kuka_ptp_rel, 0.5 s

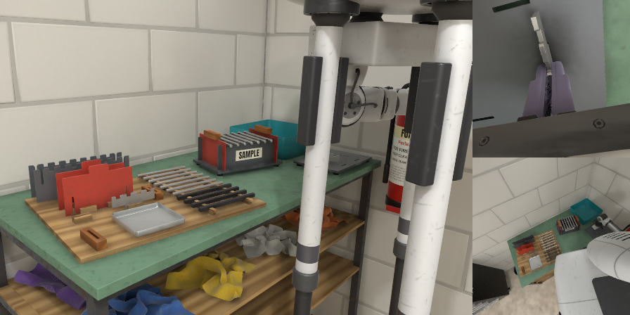R joints 96 87 -91 116 87 -91 -1, 586 -275 48, 0 0 -100, -35 94 0, 4. Torso joints 690. Base. Camera -523 687 413, 85 -46 -26, -47 -88 2

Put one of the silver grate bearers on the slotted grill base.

PTP_REL {A1 0.02, A2 0.18, A3 -0.94, A4 -0.02, A5 -0.25, A6 0.92, A7 0.01}
GRIP(0.0)
SET_torso({t1 -2.7})
SET_base({forward 0.0, left 0.3, turn_left 0.01})
